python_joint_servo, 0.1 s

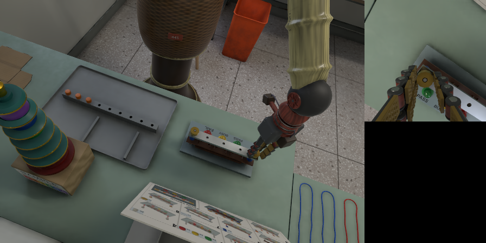R joints -24 47 26 61 1 46 1, 690 292 108, -1 1 -100, 37 -93 -1, 26. Torso joints 340. Base. Camera 1016 -1 743, -53 8 -84, -6 99 13
arm.servo_j([-0.413, 0.821, 0.453, 1.070, 0.010, 0.794, 0.024])
arm.gripper.move(0.026)
torso.move(0.340)
base.move(0.000, 0.000, 0.000)

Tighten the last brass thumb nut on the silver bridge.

arm.servo_j([-0.414, 0.820, 0.452, 1.070, 0.010, 0.797, 0.069])
arm.gripper.move(0.014)
